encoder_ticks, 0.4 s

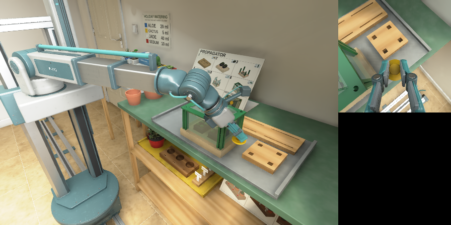R joints -20 90 136 136 25 -58 139, 824 371 974, 38 52 -76, 81 -59 0, 20. Torso joints 656. Base. Camera 1058 -111 1343, -67 56 -49, 66 75 -4
1818,3073,136,136,2334,1393,3627,20,656,0,0,2048

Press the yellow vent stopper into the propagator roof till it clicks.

1762,3148,109,110,2285,1347,3720,1,656,0,0,2048
